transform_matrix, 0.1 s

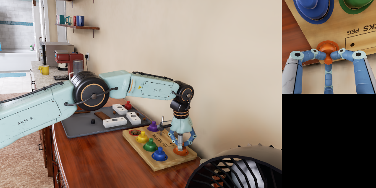R 717 134 1009, 17 5 -98, 53 84 13, 14, tips 0 -16 131, 13 5 132, -13 6 132. Base. Camera 295 -568 1480, 29 91 -30, 96 -29 6
matrix: -0.832 0.528 0.171 0.717 0.543 0.838 0.050 0.134 -0.117 0.134 -0.984 1.009; gripper: 0.014; thumb: 0.000 -0.016 0.131; index: 0.013 0.005 0.132; middle: -0.013 0.006 0.132
base: 0.000 0.000 0.000

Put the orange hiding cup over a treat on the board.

gripper: 0.016; thumb: 0.000 -0.018 0.131; index: 0.015 0.006 0.132; middle: -0.015 0.007 0.132
